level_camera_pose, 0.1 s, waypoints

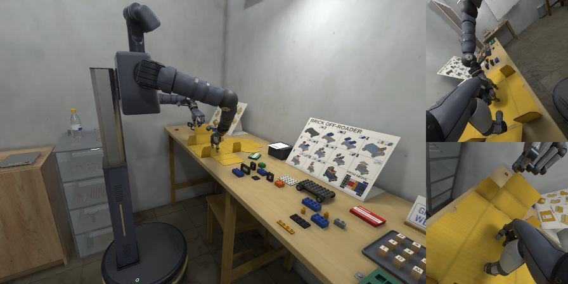R 25 459 1239, 0 100 1, -42 -1 91, 41, tips 15 4 125, 15 76 125, 6 44 73, -10 41 65, -21 40 59. L -98 343 1325, 10 98 -15, -52 18 83, 21, tips 17 -22 106, 17 -72 107, 6 -44 74, -10 -40 66, -21 -39 60. Base. Camera 477, 1 32 95, 100 -3 0
R506615560500600501458499591041t500500500i500500500m500500500r500500500l500500500 L476586581510598485448518583021t500500500i500500500m500500500r500500500l500500500 B500500500

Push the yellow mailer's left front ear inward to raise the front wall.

R507620558500600501458499591048i500513500m500500499 L468597571510598485448518583022i499500500r500499500
